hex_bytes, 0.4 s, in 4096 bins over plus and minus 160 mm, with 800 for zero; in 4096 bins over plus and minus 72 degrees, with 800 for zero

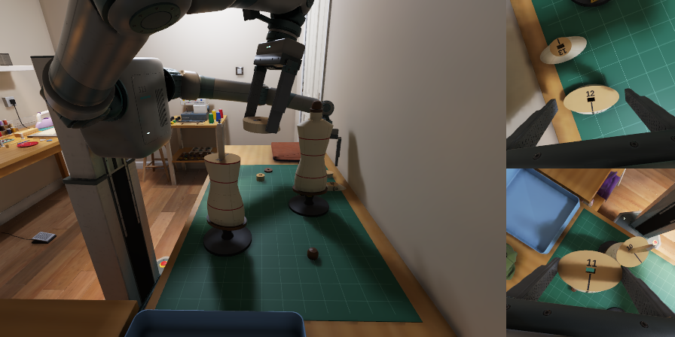R 13 125 560, -27 96 -12, -39 1 92, 114. L 326 461 1127, -7 96 -29, -97 0 25, 128. Base. Camera 528, -1 40 92, 100 2 0

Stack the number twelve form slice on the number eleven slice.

926A0C7128867FB63D2F0800800800800800800000800800800
